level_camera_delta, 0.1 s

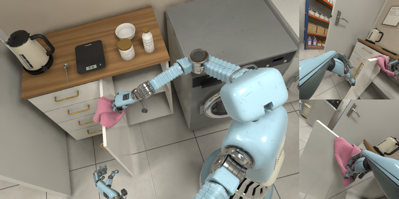R -300 1153 582, 2 100 5, -100 2 2, 0, tips 17 79 125, 25 95 127, 6 94 127, -11 90 122, -27 93 106. L -343 1150 252, 29 51 81, 95 -6 -30, 45, tips 16 -59 127, 25 -120 127, 6 -120 127, -11 -121 122, -28 -123 106. Camera 1954, -11 87 48, 99 13 0

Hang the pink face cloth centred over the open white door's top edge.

R500500500500500500500t501514495i498490497m500495499r500500500l500500500 L500500500500500500501t500501500i500501500m500500500r500501500l500500500
